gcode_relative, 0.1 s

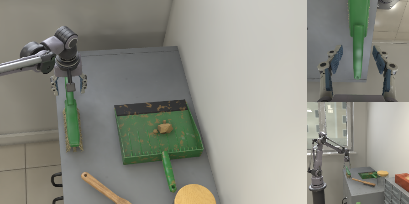R 340 267 74, 0 0 -100, -100 0 0, 67. Camera 314 -529 1200, 20 53 -82, 98 -18 13

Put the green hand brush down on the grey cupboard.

G91 G1 X0.1 Y0.1 Z23.1 A0.0 B0.0 C0.0 S77.9
